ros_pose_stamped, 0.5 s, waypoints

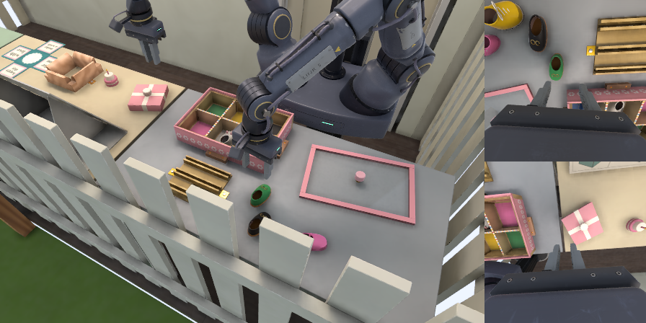R 309 -481 181, 0 0 -100, 0 -100 0, 20. L 485 -37 89, 0 0 -100, -14 -99 0, 56. Base. Camera 937 190 732, -55 -32 -77, -47 88 -4
right_pose: {position: {x: 0.3094, y: -0.4813, z: 0.1815}, orientation: {x: -1.000, y: -0.001, z: -0.002, w: 0.001}}
right_gripper: {position: 0.0200}
left_pose: {position: {x: 0.4851, y: -0.0366, z: 0.0894}, orientation: {x: 0.998, y: -0.069, z: 0.001, w: 0.001}}
left_gripper: {position: 0.0557}
base: {forward: 0.0000, left: 0.0000, turn_left: 0.000}

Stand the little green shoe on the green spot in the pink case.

right_pose: {position: {x: 0.3093, y: -0.4815, z: 0.1814}, orientation: {x: -1.000, y: -0.001, z: -0.001, w: -0.002}}
left_pose: {position: {x: 0.5026, y: -0.0140, z: 0.0646}, orientation: {x: 0.998, y: -0.070, z: 0.001, w: -0.001}}
base: {forward: 0.0000, left: 0.0003, turn_left: 0.000}
